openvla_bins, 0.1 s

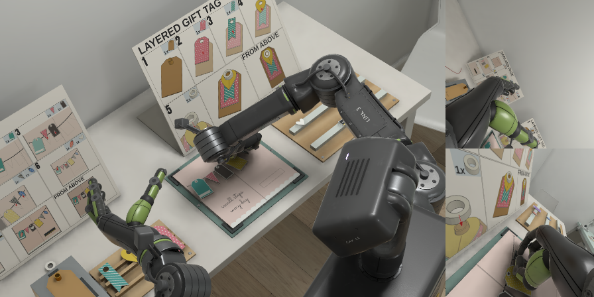R 41 2 1818, 9 49 87, 57 -74 36, 0, tips 17 38 105, 20 53 107, 7 45 61, -10 42 55, -22 41 50. L -155 53 1197, 3 -79 61, 95 -17 -28, 96, tips 15 12 123, 21 -106 124, 4 -106 125, -13 -107 122, -28 -104 102. Base. Camera 1389, -5 -65 -76

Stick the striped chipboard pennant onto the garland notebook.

130 128 127 119 120 128 37 128 126 128 127 131 128 128 127 131 128 128 129 128 127 130 128 128 128 128 128 128 255 128 128 128 128 128 128 128 128 128 128 128 128 128 128 128 128 128 128
